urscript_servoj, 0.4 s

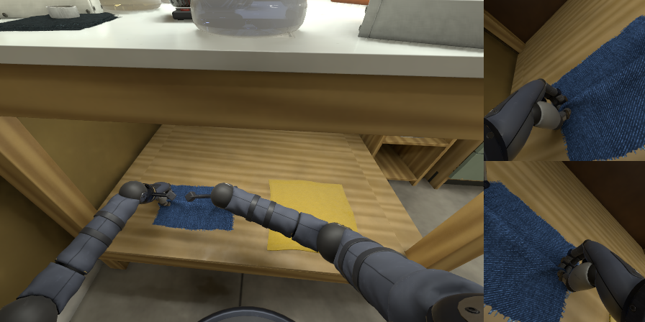R joints 40 15 -59 84 7 -79 67, 591 -60 266, 1 0 -100, 98 -21 1, 0, tips 16 44 122, 21 58 125, 4 57 124, -13 55 122, -28 57 109. L joints 40 23 -44 72 33 -55 14, 654 153 263, 1 0 -100, -95 31 -1, 0, tips 17 -46 121, 21 -59 125, 5 -57 124, -13 -54 122, -28 -56 110. Torso joints 189. Base. Head -14 42. Camera 132 -20 908, 72 -18 -67, -24 -97 0
servoj([0.7004, 0.2586, -1.0275, 1.4619, 0.1181, -1.3770, 1.1705]) # right
rq_move(255) # right
set_thumb([0.016, 0.044, 0.122]) # right
set_index([0.021, 0.058, 0.125]) # right
set_middle([0.004, 0.057, 0.124]) # right
set_ring([-0.013, 0.055, 0.122]) # right
set_little([-0.028, 0.057, 0.109]) # right
servoj([0.7025, 0.4000, -0.7690, 1.2598, 0.5780, -0.9612, 0.2447]) # left
rq_move(255) # left
set_thumb([0.017, -0.046, 0.121]) # left
set_index([0.021, -0.059, 0.125]) # left
set_middle([0.005, -0.057, 0.124]) # left
set_ring([-0.013, -0.054, 0.122]) # left
set_little([-0.028, -0.056, 0.110]) # left
set_torso([0.189])
set_base([0.000, 0.000, 0.0000])
set_head([-0.2429, 0.7318])

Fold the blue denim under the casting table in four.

servoj([0.7483, 0.2588, -0.9922, 1.4800, 0.1614, -1.4279, 1.1239]) # right
set_thumb([0.017, 0.054, 0.117]) # right
set_index([0.021, 0.049, 0.121]) # right
set_middle([0.004, 0.056, 0.123]) # right
set_little([-0.028, 0.056, 0.109]) # right
servoj([0.7584, 0.3932, -0.7570, 1.2714, 0.5997, -1.0302, 0.2396]) # left
set_thumb([0.017, -0.056, 0.117]) # left
set_index([0.020, -0.049, 0.122]) # left
set_middle([0.005, -0.054, 0.123]) # left
set_little([-0.028, -0.055, 0.110]) # left
set_base([0.000, 0.000, -0.0002])
set_head([-0.2457, 0.7333])
